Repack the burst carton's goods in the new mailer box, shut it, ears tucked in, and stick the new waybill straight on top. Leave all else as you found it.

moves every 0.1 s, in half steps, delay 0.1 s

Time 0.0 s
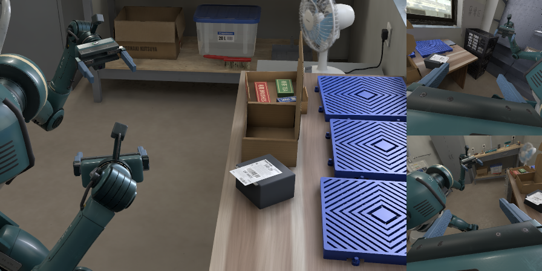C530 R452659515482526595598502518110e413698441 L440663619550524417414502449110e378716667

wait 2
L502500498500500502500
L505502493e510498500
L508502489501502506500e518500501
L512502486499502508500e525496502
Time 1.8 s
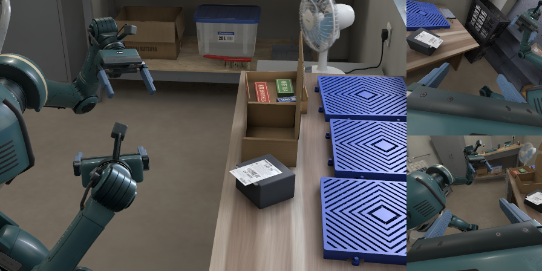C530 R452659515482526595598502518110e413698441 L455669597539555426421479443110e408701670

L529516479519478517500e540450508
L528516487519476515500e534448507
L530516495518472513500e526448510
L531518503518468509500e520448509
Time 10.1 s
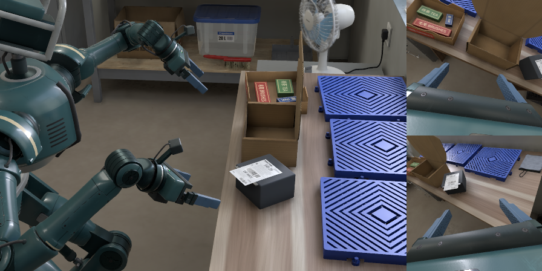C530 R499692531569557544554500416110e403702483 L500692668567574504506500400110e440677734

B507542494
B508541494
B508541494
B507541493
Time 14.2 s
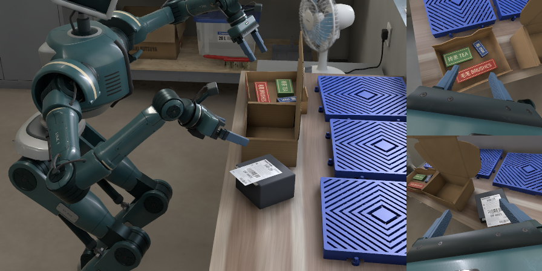C530 R518692592573557538546500411110e418701553 L547699732546584472438508422068e475680800

L530516507509536507500
L530516507509538507500
L530516509509538509500
L530516511509536509500
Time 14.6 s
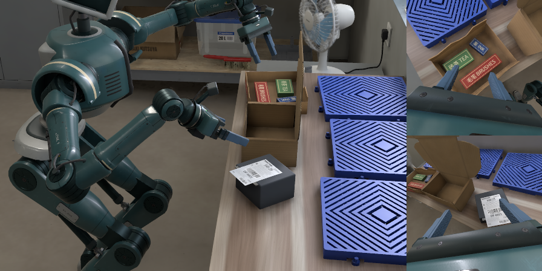C530 R518692592573557538546500411110e418701553 L553703733533588467419509442068e480681796

L530516509509536507500
L530516509507536507500
L530516511509538507500
L530516511509538507500
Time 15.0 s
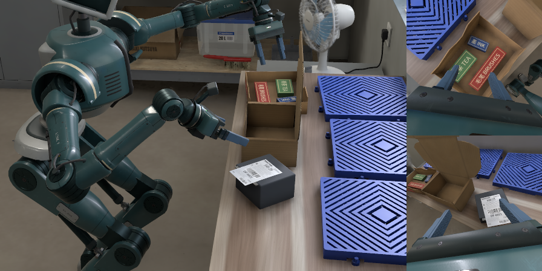C530 R518692592573557538546500411110e418701553 L559706735521591465407507463068e486681790

L530516509509536507500
L530518511509536507500
L530524511509536507500
L526534512507534507500
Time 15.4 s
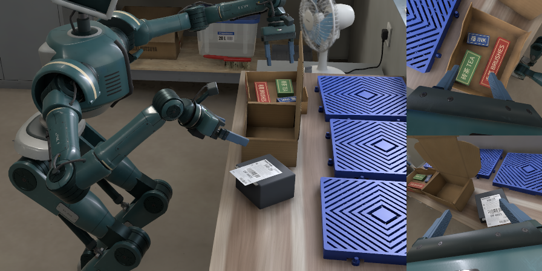C530 R518692592573557538546500411110e418701553 L566710738504595468400503494068e496680777

L515546508505520503500
L507552505504508501500
L502536502
hold
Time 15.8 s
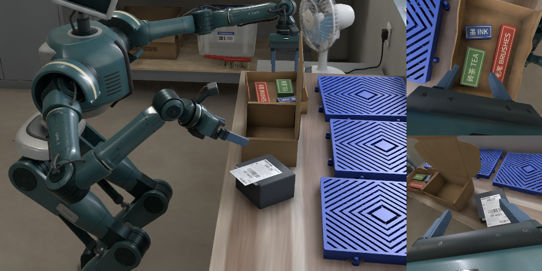C530 R518692592573557538546500411110e418701553 L569719739497596471400499507068e499682773

L500500500
hold
L500502500
L498520498
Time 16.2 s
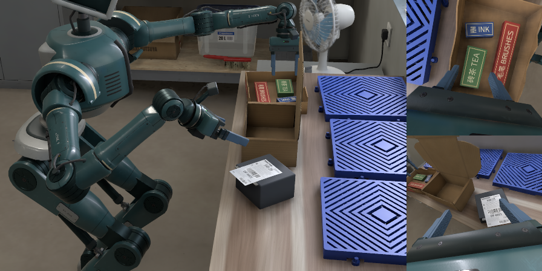C530 R518692592573557538546500411110e418701553 L569720739498596471400500507068e498682773

L497538496
L498546498
L500540498
L498536500
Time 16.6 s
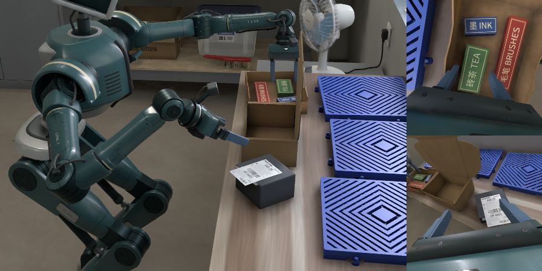C530 R518692592573557538546500411110e418702553 L569727738498596471400500506068e498685774

L500530500
L500520500
hold
L500500500
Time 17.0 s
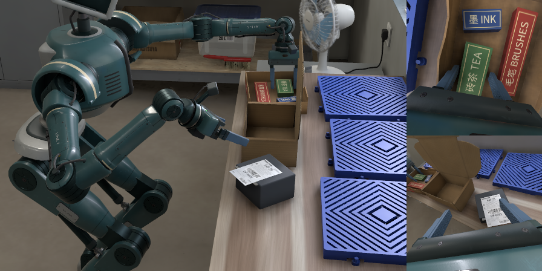C530 R518692592573557538546500411110e418702553 L569732738498596471400500507068e497688774

hold
L500500500500500500460
L500500500500500500460
L500500500500500500460
L500500500500500500460
L500500500500500500490
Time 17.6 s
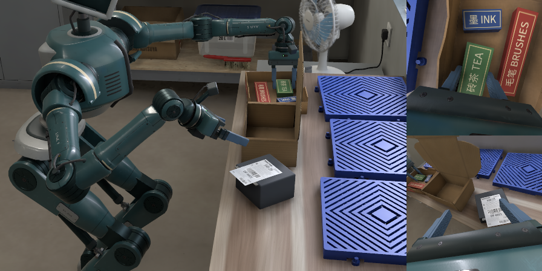C530 R518692592573557538546500411110e418702553 L569732738498596471400500507056e497688774

L500500500500500500490
L500496500500500500490
L500472500
L500444500
L500416498
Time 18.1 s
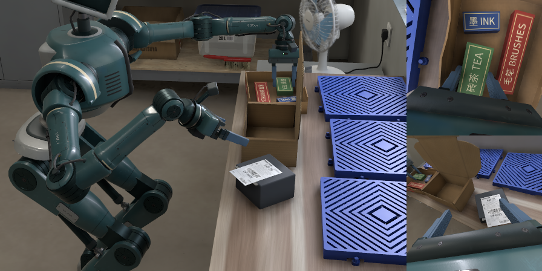C530 R518692592573557538546500411110e419702553 L569727738498596471400500507055e498685774

L497404494
L490408477498492500500
L479426459498480500500
L470458440500472500500e487486520
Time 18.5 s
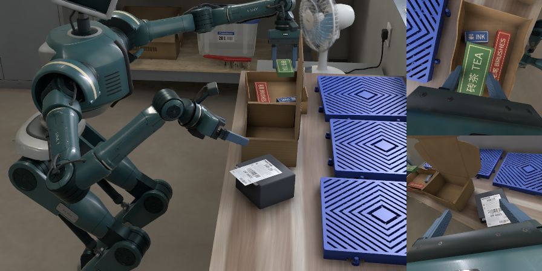C530 R518692592573557538546500411110e418702553 L567708734500596471400500500055e498678774

L464484429500466500500e489502520
L461498421498464500500e492510515
L461500419498464502500e497508505
L461498419498462502500
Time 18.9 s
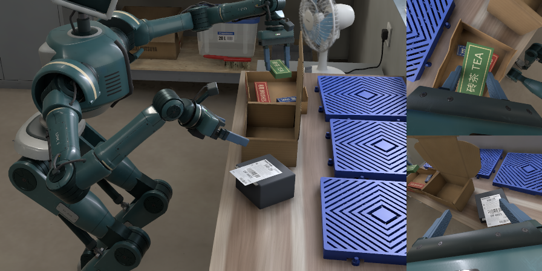C530 R519692592573557538546500411110e419702553 L559707720507596472403500478055e496679777

L463500421500462500500
L467500420500464500500
L473500417498464502500
L480498414498464502500
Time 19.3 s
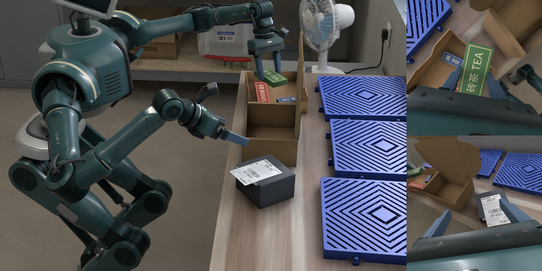C530 R518692592573557538546500411110e418701553 L551707702515596475414500449055e499679773

L484498415498464500500
L490498414500462500500
L494500414500462500500
L498500411500464500500
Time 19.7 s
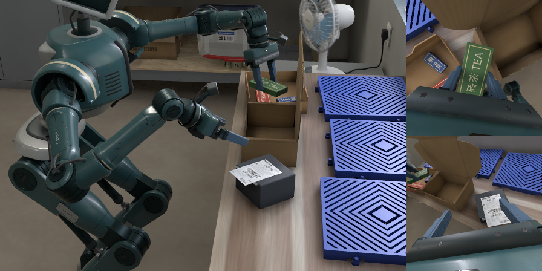C530 R518692592573557538546500411110e418701553 L548706686520596479428500430055e503678764

L498500413500464500500
L498498413498462500500
L498498411498462500500
L498500411500464500500
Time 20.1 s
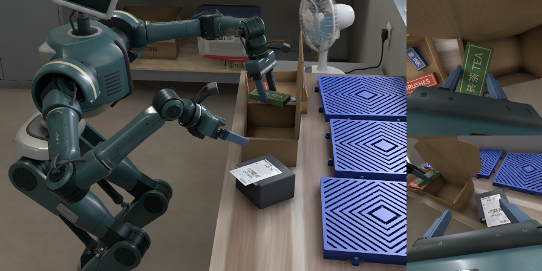C530 R518692592573557538546500411110e418701553 L547706667525596485450500413055e507675746

L498500413500464500500
L498498413500464498500
L497498417500466498500
L497498430500470500500
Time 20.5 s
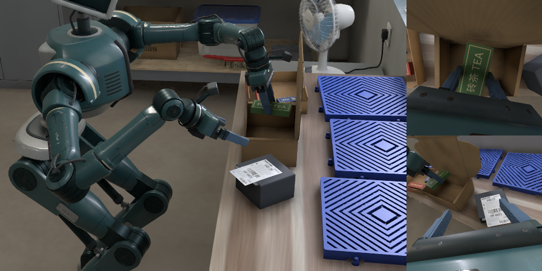C530 R518692592573557538546500411110e418701553 L546707647528596494477500403055e505671720

L498500450500478500500
L500500472
L501500492500496498500
hold
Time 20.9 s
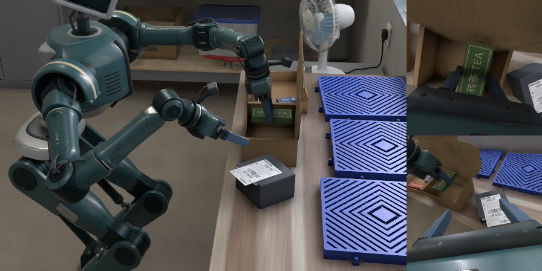C530 R518692592573557538546500411110e418701553 L546707640529596497488500401055e502670711

hold
L491520493500502500500
L484546488500504500500
L489570492500504500500
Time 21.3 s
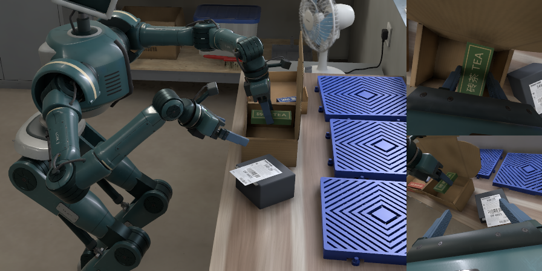C530 R518692592573557538546500411110e418701553 L544711638529596496487500401055e503673711

L498580498
L500580500
L500572500
L498552500
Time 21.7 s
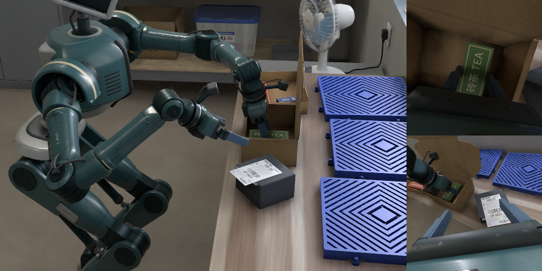C530 R518692592573557538546500411110e418701553 L544726638529596496486500401055e503679712

L500536502
L500516500
hold
hold
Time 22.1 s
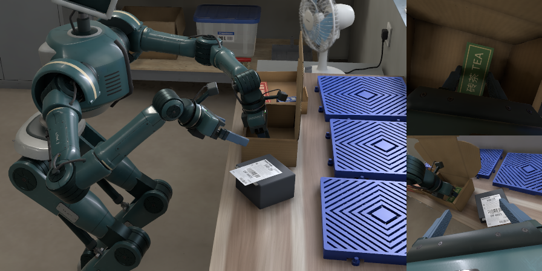C530 R518692592573557538546500411110e418701553 L544732638529596496486500401055e503684713

L500500500500500500514
hold
hold
hold
hold
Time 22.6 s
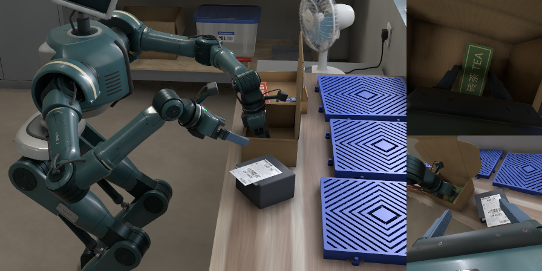C530 R518692592573557538546500411110e418701553 L543732638529596496486500401069e503684713

hold
L500476500500500500479
L500448500
L500418498
L501408504
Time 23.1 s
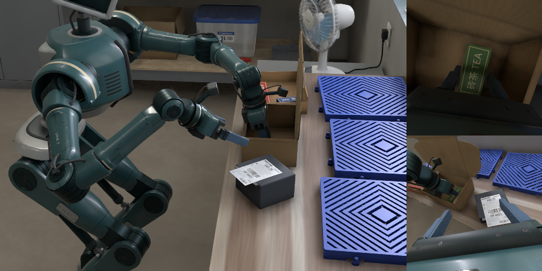C530 R518692592573557538546500411110e418701553 L544725638529596496486500401051e503679712

L502414526500496500500
L507434554500492500500
L511464581500490500500
L512488597500488500500
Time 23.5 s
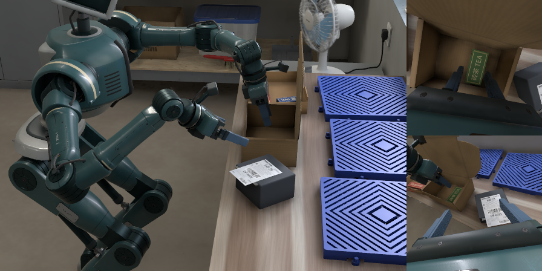C530 R518692592573557538546500411110e418701553 L544710644529596497488500401048e504672716

L511500604500488500500
L511502604500488502500
L513502603500486502500
L513502603500486502500
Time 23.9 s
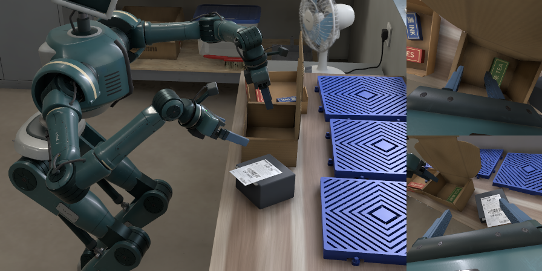C530 R518692592573557538546500411110e418701553 L548708668530596499498500400048e507674741

L513500603500488500500
L515500603500488500500
L524500601502486500500
L536500596502486502500
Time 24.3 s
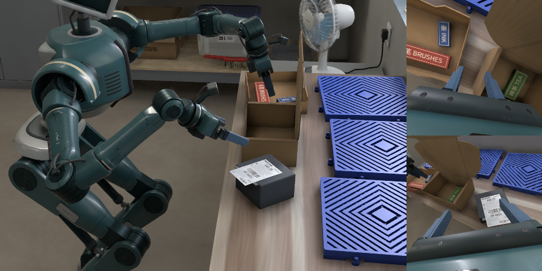C530 R518692592573557538546500411110e418701553 L551708687530596501506499400048e505675754

L553500589500486502500
L564504581500486500500
L561520567500488500500
L551538553502490500500
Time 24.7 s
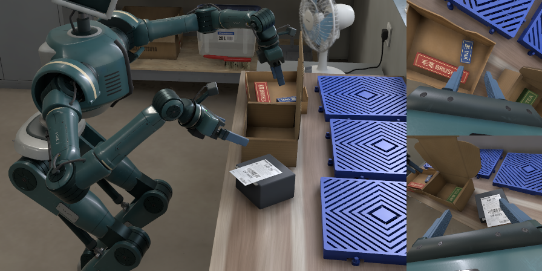C530 R518692592573557538546500411110e418701553 L561709705529596505517500401048e503675763

L531550531
L512548512
L502530502
L500512498
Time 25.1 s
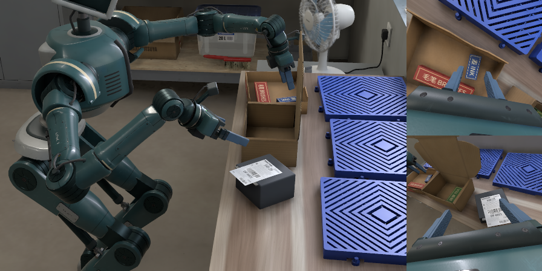C530 R518692592573557538546500411110e418701553 L569719712528596506521500402048e502679764

hold
hold
L500520500
L502540502
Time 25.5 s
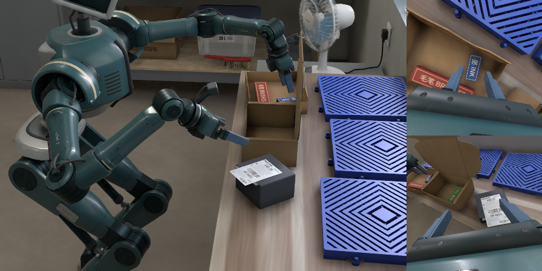C530 R518692592573557538546500411110e418701553 L569719712528596506521500402048e502680764

L502548502
L502540500
L500538500
L500532502
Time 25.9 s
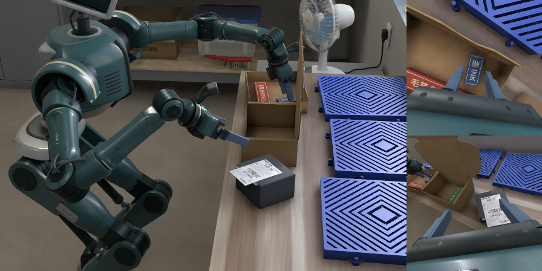C530 R518692592573557538546500411110e418701553 L569729712528596506521500402048e502684765

L498520500
L500506500
hold
hold
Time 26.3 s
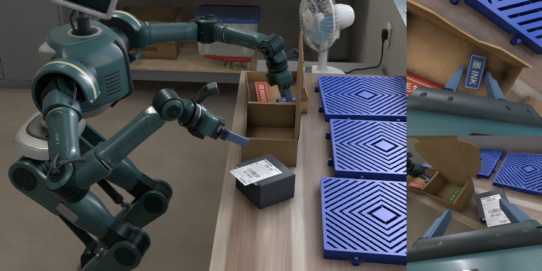C530 R518692592573557538546500411110e418701553 L569732712528596506521500402048e502685765

L500498500500500500460
L500500500500500500460
L500500498500500500460
L500500500500500500461
hold
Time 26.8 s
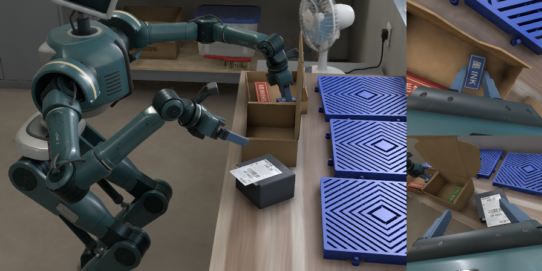C530 R518692592573557538546500411110e418701553 L569732712528596506521500402036e502685765

L500500500
L500496500
L500476500
L500450498
L500424498
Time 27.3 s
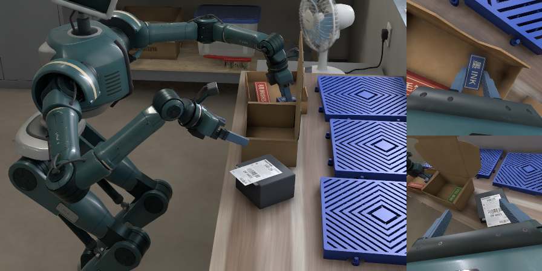C530 R518692592573557538546500411110e418701553 L569729712528596506521500402035e502683765

L497410496
L486406488500502500500
L472418474500506500500
L454452453500512500500
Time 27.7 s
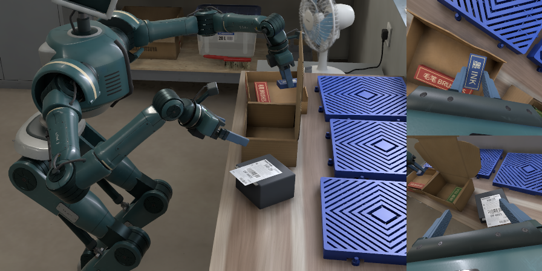C530 R518692592573557538546500411110e418701553 L567711711529596506520500402035e503675763

L439482435500514500500
L439498423500516500500
L446500414498516502500
L461502407498516502500
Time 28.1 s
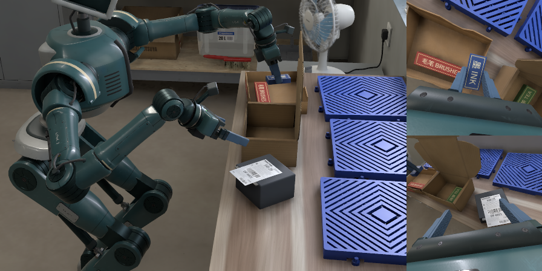C530 R518692592573557538546500411110e418701553 L556706699530595504511500401035e503675761

L474500401500518500500
L484500399500518500500
L488500399500516500500
L488500399500516500500
